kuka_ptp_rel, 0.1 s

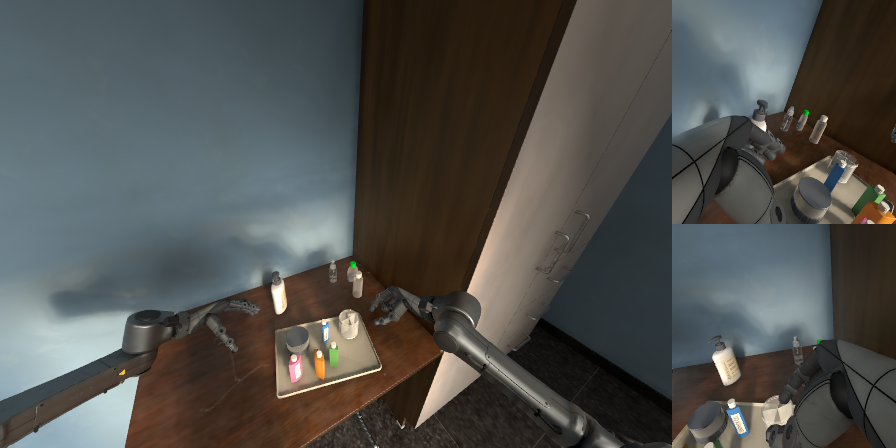R joints -7 45 -5 129 47 -48 54, 532 -303 183, 20 68 -70, 98 -21 8, 15, tips 15 29 134, 17 72 135, 7 47 81, -11 43 71. L joints 53 47 -79 73 -19 33 141, 644 63 156, -38 -72 -59, -86 50 -6, 104, tips 9 10 133, 25 -112 135, 6 -113 135, -11 -113 131. Torso joints 787. Base. Camera 140 -33 742, 82 -30 -48, -35 -94 0

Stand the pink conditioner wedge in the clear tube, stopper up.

R: PTP_REL {A1 -0.09, A2 0.32, A3 -0.07, A4 0.15, A5 -0.15, A6 -0.47, A7 0.06}
R: GRIP(14.7)
L: PTP_REL {A1 -0.18, A2 -0.02, A3 0.05, A4 -0.06, A5 0.16, A6 -0.30, A7 0.16}
